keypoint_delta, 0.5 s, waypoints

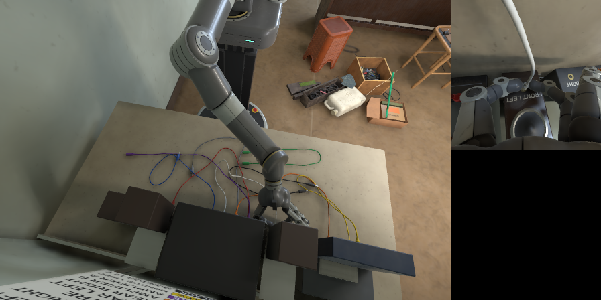R 187 829 78, 11 70 -70, 98 -21 -5, 11, tips 0 -19 157, 30 114 166, 0 15 159, -30 118 162. Base. Camera 863, 0 90 43, 100 0 0

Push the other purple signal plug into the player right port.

R505478524490504501511499500t500495501i500508493m500506501r500506494 B500500500
